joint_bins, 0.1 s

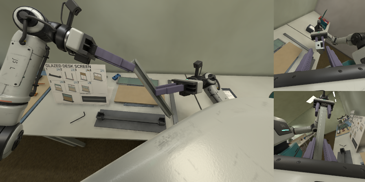R joints -22 36 30 118 -45 83 -37, 312 -214 302, 19 98 6, 81 -12 -58, 27. L joints 68 4 -42 79 -73 90 -7, 390 -138 392, -45 -77 -46, -80 12 59, 50. Torso joints 400. Base. Head -28 50. Camera 138 -36 584, 57 -30 -77, -47 -88 0

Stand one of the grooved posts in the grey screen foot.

128 128 128 128 128 128 128 0 125 126 126 131 125 123 128 100 128 128 128 128 128 128
